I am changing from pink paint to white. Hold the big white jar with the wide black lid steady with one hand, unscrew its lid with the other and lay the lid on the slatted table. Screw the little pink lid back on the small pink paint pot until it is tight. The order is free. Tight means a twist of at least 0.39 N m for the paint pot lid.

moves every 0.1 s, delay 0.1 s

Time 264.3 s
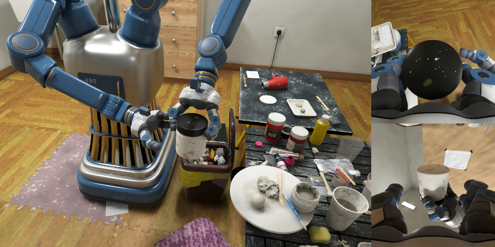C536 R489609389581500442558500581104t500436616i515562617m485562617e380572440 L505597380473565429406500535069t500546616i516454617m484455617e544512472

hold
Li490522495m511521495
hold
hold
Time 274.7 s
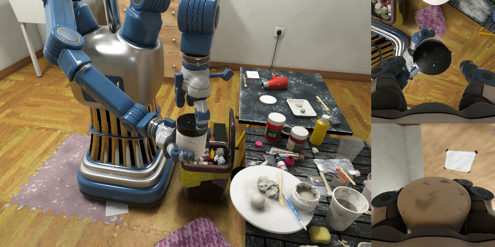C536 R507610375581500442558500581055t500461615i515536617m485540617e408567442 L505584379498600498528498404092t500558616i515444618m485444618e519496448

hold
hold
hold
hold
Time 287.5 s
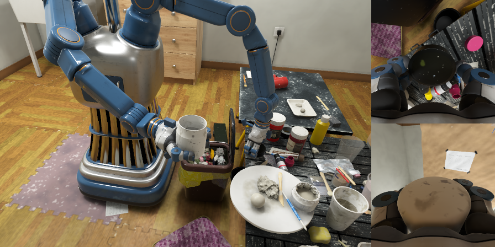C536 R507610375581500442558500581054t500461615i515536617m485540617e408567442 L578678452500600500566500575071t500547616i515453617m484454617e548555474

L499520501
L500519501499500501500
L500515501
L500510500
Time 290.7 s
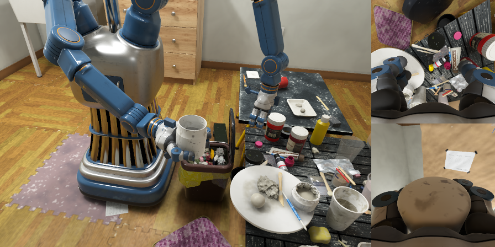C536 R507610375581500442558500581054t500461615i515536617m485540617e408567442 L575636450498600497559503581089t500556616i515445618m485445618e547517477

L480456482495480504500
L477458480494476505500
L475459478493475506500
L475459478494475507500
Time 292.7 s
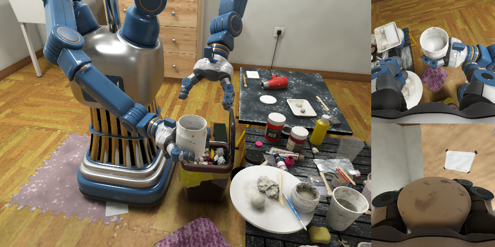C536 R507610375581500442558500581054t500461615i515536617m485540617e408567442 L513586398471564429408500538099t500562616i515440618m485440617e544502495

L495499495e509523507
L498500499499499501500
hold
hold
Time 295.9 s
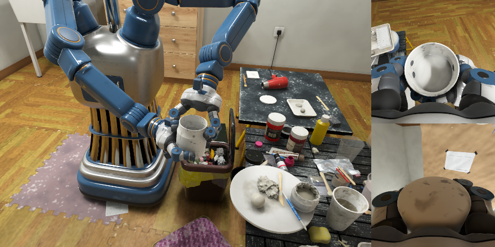C536 R508610375581500442558501581054t500461615i516536617m485540617e409567442 L505598380470561427407496535067t500546616i515458617m484454618e552535484

Ri500501500m500501500
Rt500499500i500501500m500501500
Rt500499500i500501500m500502500
Rt500499500i499502500m500502500
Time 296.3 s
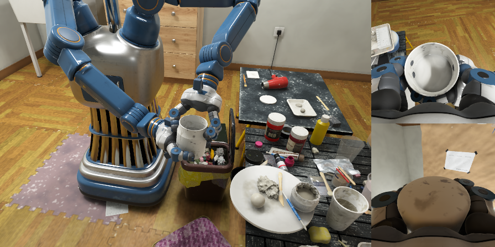C536 R508610375581500442558501581060t500458616i516538617m485542617e409567442 L505598380470561427407496535067t500546616i515458617m484454618e552535484

Rt500492500i499511500m499509500
Rt500485500i499518500m499516500
Rt500478499i499525498m499521499
Rt500485500i500517499m499522498
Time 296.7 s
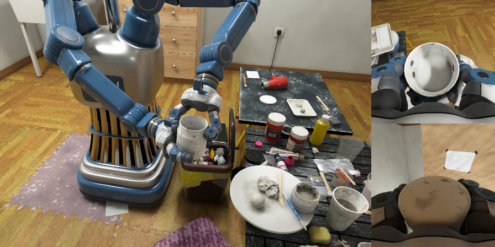C536 R507610375581500442558500581080t500448616i515550618m485553617e408567442 L505598380470561427407496535067t500546616i515457617m484454618e552535484

Rt500493500i500508500m499518497
Ri500501500
Rm500505498 L502499500
Rm500500499 L506499497
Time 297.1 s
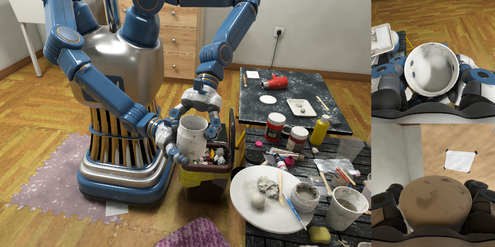C536 R507610375581500442558500581107t500438616i515562617m484572615e408567442 L505598380470561427407496536067t500546616i515457617m484454618e552535484

Ri500499500m500497500 L512499491
Rm500491502 L520499485
Rm501490503 L527500484500499500500i499518496m503523495
Rm501491502 L531501487500497499500
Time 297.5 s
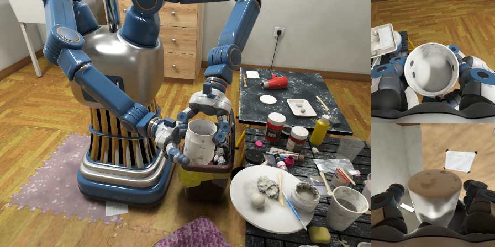C536 R507610375581500442558500581104t500438616i515561617m484568616e408567442 L512599375469561427407496535067t500546616i515457617m484454618e550528479

L534504496500493499500
L536509508500488500500
L539513518501485500500
L540514523501483500500
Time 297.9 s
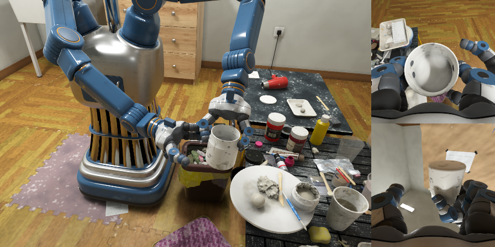C536 R507610375581500442558500581100t500438616i515561617m485561617e408567442 L527603375480562424403496523067t500546616i515457617m484454618e550526479

L539514525500482499500
L540515526500481499500e501548543
Rm498499501 L540516526500481499500e497541537
L539516525501482500500e494535530
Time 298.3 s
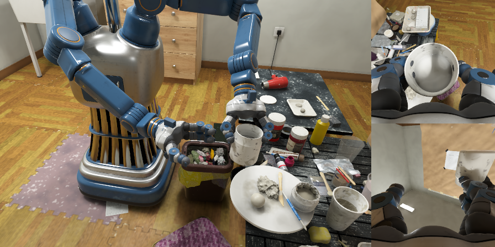C536 R507610375581500442558500581101t500438616i515561617m486561617e408567442 L545609386502563422400497495067t500546616i515457617m484454618e553547498

L538516526501482500500e493529526
L539516526500482499500e492526523
L539516525500482499500e491525519
L539515525501481500500m504523494e491522515
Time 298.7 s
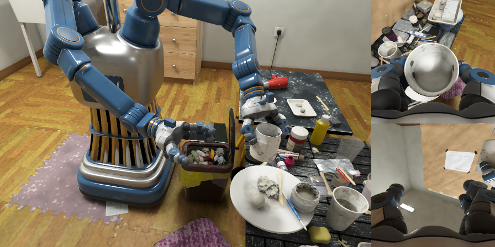C536 R507610375581500442558500581100t500438616i515561617m485561618e408567441 L563617397523563426405498468067t500546616i515457617m484454618e551560510

L538515525501481500500e490522514
L539516526501482499500e490522510
L539516525501482499500
L538516525501482499500
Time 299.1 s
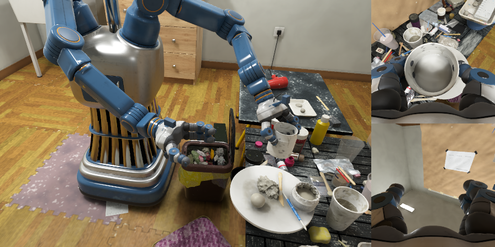C536 R507610375581500442558500581100t500438616i515561617m485561618e408567442 L580624408543564437418499443067t500546616i515457617m484454617e546570516

L537517524500483499500
L536519522500484500500
L533522520501486500500e493517494
L530524518501487499500
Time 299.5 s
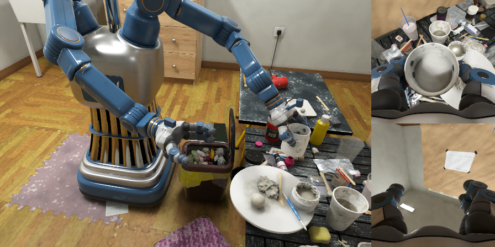C536 R507610375581500442558500581100t500438616i515561617m485561618e408567442 L597633417558564450435499424067t500546616i515457617m484454617e544577516

L527528515500489499500
L524530512500491500500
L521533511500493500500
L520535510500494500500e497509479
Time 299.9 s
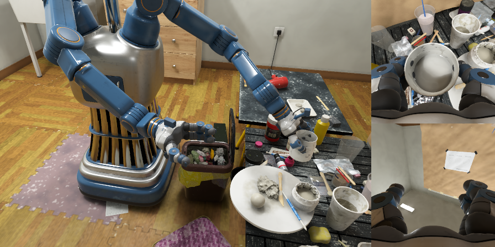C536 R507610375581500442558500581100t500438616i515561617m485561618e408567441 L609646424565565460448500414067t500546616i515457617m484454617e541584511

L518533508500495500500e497507477
L515528506500496499500e496509477
L511522505500497499500i498518496m505523495e495509481
L507514503500498500500e496506486
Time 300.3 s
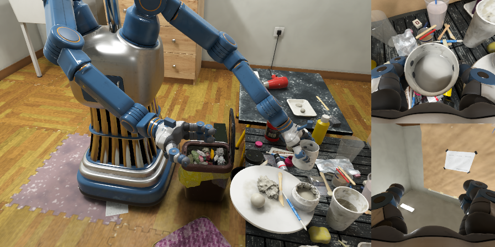C536 R507610375581500442558500581100t500438616i515561617m485561618e408567442 L616661427568564465455500411067t500546616i515457617m484454617e539588501

L504506501e498503492
hold
L500499500
hold
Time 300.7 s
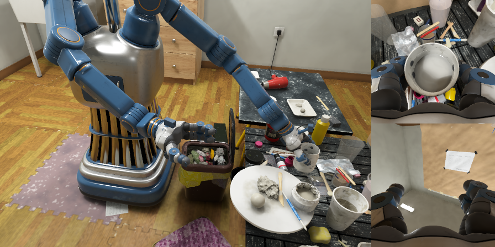C536 R507610375581500442558500581100t500438616i515561617m485561618e408567442 L618664428569565466456500410067t500546616i515457617m484454617e537590497

hold
hold
hold
L500498500
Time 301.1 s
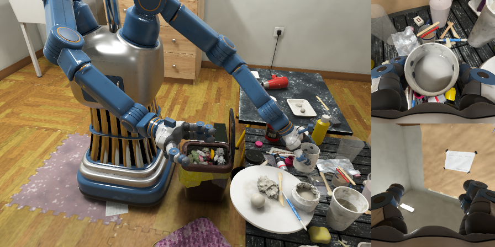C536 R507610375581500442558500581100t500438616i515561617m485561618e408567442 L618664428569565466456500410067t500546616i515457617m484454617e537590497

L500497500
hold
hold
hold
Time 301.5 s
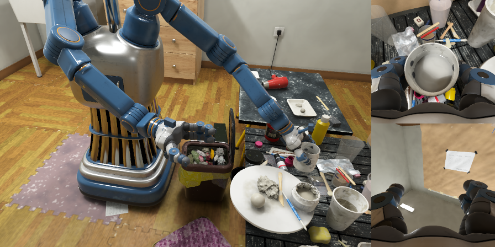C536 R507610375581500442558500581100t500438616i515561617m485561618e408567442 L618663428569565466456500410067t500546616i515457617m484454617e538590498

L500502500
L500506500
L500513500
L500518500499500499500
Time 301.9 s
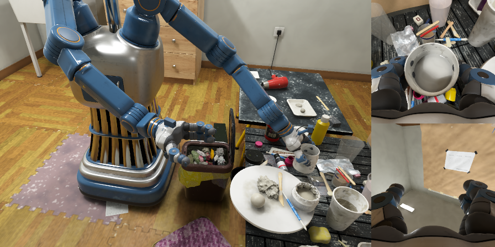C536 R507610375581500442558500581100t500438616i515561617m485561618e408567442 L618665428569564466456500410067t500546616i515457617m484454617e537590496

L499520499
L499520500
L500516500
L500511500
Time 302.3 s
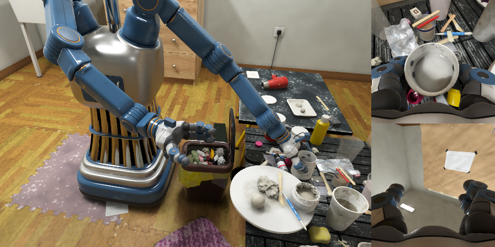C536 R507610375581500442558500581100t500438616i515561617m485561618e408567442 L618675428569564466456500410067t500546616i515457617m484454617e533594488

L500505500
L499503500
L499502501
hold
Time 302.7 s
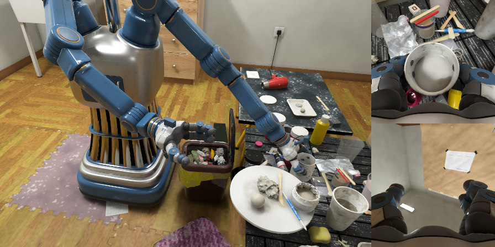C536 R507610375581500442558500581100t500438616i515561617m485561618e408567442 L618677427569564465456500410067t500546616i516458617m485454617e531595482

hold
Lt500487498i498509499m502512499
Lt500501500i500501500m500501500
Li500499500m500499500
Lt500501500i500498500m500499500
Lt500501500i499498500m500498500
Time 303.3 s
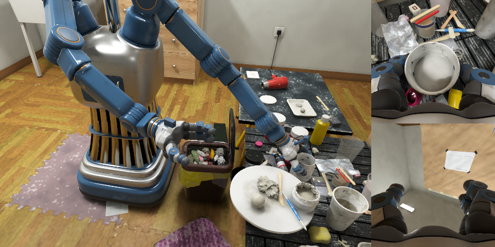C536 R507610375581500442558500581100t500438616i515561617m485561618e408567442 L618677428569564466456500410071t500548616i517456618m486452617e531595482

Lt500502500i499497500m500498500
Lt500508500i499489500m500491500
Lt500509500i499488499m499493500
Lt500507500i499492500m499496500
Lt500502500
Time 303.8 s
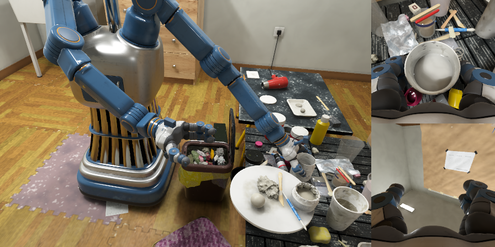C536 R507610375581500442558500581100t500438616i515561617m485561618e408567442 L618677428569564466456500410084t500554616i516448618m485446618e531595482

L499498500i499500500
L496495502
L491490505i500501500
L484484508499500500500e510495546
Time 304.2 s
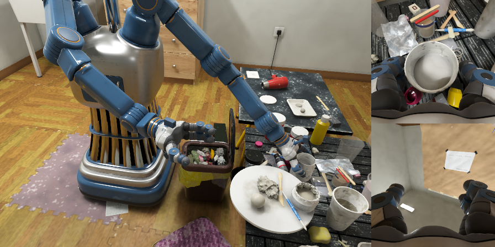C536 R507610375581500442558500581100t500438616i515561617m485561618e408567442 L617676428569564466456500410088t500556616i515445618m485445618e532595485

L479481510e513487546
L477480512501500501500e514481540
L479482514504501502500t500494500i500505500m500505500e514478532
L483485516507503503500t500489500i500511500m500511500e515475523
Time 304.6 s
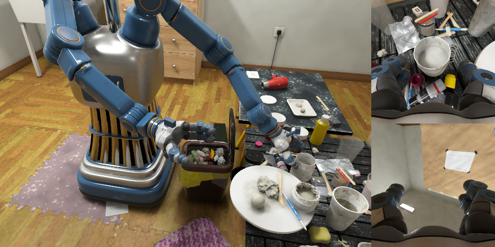C536 R507610375581500442558500581100t500438616i515561617m485561618e409567442 L609669432569564466456500410088t500556616i515446618m485445618e537591505

L487488516510504505500t500488500i500511500m500512500e515473516
L488489517512504506500t500488500i500511500m500512500e515472510
L489490516512504505500t500488500i500512500m500512500
L490491516512504505500t500488500i500512500m500512500
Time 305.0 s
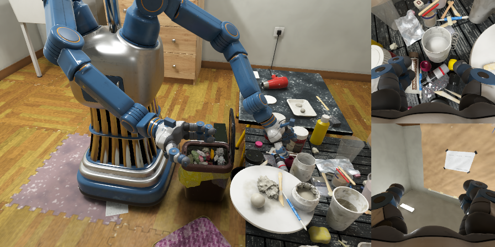C536 R507610375581500442558500581100t500438616i515561617m485561618e408567442 L602663439563572472451509413066t500545616i515456618m485456618e543580513

L492493514511504505500t500488500i500512500m500512500
L495497511509504504500t500497499i500502499m500502499
L499502508507503503500t500490497i500508498m500508498
L503506503505501502500t500496500i500505500m500505500
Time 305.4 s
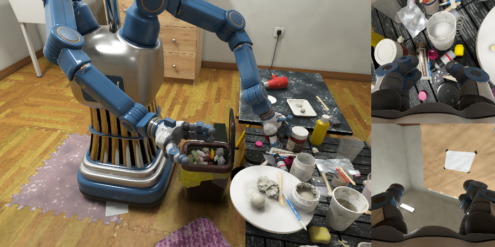C536 R507610375581500442558500581100t500438616i515561617m485561618e408567442 L598660445557580480445519419043t500533616i515467618m485467618e547570514

L507510500503500502500t500494499i500505499m500505499
L510513499501500501500t500488495i500511496m500511496
L510513498t500500501i500501500m500501500
L508512498t500496499i500504499m500504499
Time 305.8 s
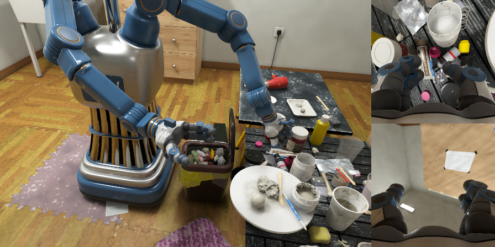C536 R507610375581500442558500581100t500438616i515561617m485561618e408567442 L601665446555582484444522420030t500526614i515473616m485473616e547571509

L506509498t500506503i500497502m500497502
L504506499
L502503499
Lm500498501
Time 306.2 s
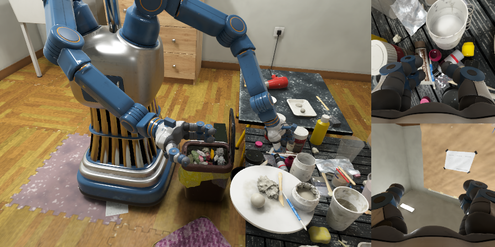C536 R507610375581500442558500581100t500438616i515561617m485561618e408567442 L604669445555582484444522420030t500527615i515474617m485474617e547573505

hold
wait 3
L500501500
hold
hold
